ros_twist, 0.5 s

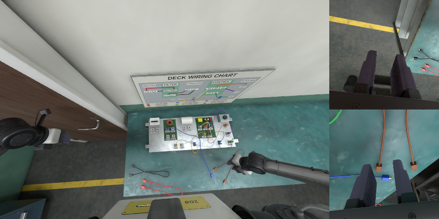R 117 -416 94, -13 15 -98, -77 -63 1, 28. L 300 450 337, 0 0 -100, 0 -100 0, 24. Base. Head -4 69. Camera 216 -4 851, 36 -2 -93, -6 -100 0

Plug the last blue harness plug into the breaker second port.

right_twist: {linear: {x: -0.016, y: 0.099, z: 0.024}, angular: {x: 0.38, y: 0.57, z: 1.00}}
right_gripper: {position: 0.028}
left_twist: {linear: {x: 0.000, y: 0.000, z: 0.000}, angular: {x: 0.00, y: 0.00, z: 0.00}}
left_gripper: {position: 0.024}
cmd_vel: {linear: {x: 0.000, y: 0.000}, angular: {z: 0.000}}
head: {pan: 0.00, tilt: 0.00}
